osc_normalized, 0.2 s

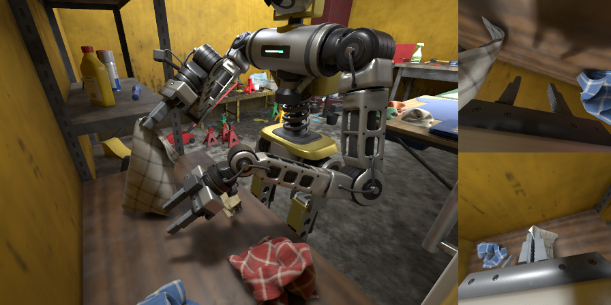R 492 5 1097, 80 2 -60, -2 -100 -7, 4. L 505 128 913, 77 -25 -59, 18 97 -17, 54. Base. Camera 580 517 1269, -46 -76 -46, -85 52 -2

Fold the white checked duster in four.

[0.000, 0.000, 0.000, 0.000, 0.000, 0.000, 1.00, 0.045, -0.037, 0.028, -0.124, 0.152, -0.139, 0.01, 0.000, 0.000, 0.000]
